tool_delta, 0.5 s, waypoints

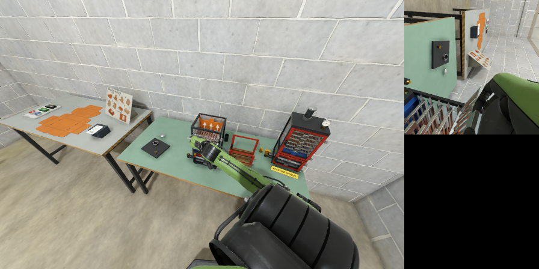R -5 554 562, 28 50 82, -95 1 31, 14, tips 18 26 107, 17 67 108, 7 45 63, -10 38 58. Base. Head -42 42. Camera 1644, 0 67 75, 100 0 0

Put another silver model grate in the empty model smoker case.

R522500516500497500486t501516493i503484492m500500500r500501500 B500500500
